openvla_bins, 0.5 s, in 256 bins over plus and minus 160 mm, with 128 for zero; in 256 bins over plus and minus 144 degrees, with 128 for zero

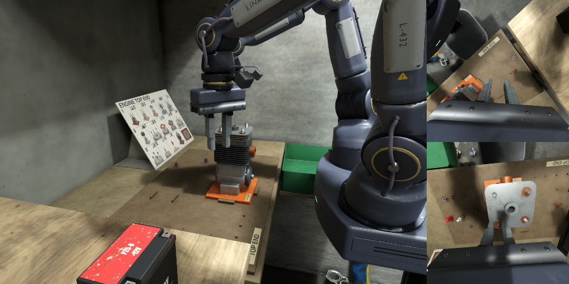R 42 -75 873, -5 94 33, -30 30 -91, 17. L 12 2 608, 2 95 31, -88 16 -44, 26. Base. Camera 1242, -1 -95 -31

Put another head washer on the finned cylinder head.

128 133 130 128 128 128 33 128 128 128 128 128 128 61 128 128 128
